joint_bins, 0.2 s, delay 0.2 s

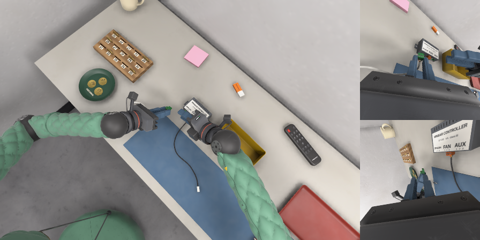R joints 81 49 -87 110 -64 34 51, 758 -33 120, 13 86 -50, -7 -50 -87, 18. L joints 35 30 -42 127 -162 75 65, 743 39 74, 79 -35 -51, -12 -90 42, 14. Torso joints 610. Camera 507 -217 1012, 24 19 -95, 61 -80 -1

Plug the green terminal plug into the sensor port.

128 135 132 130 134 133 124 115 156 140 92 125 126 130 146 0 128
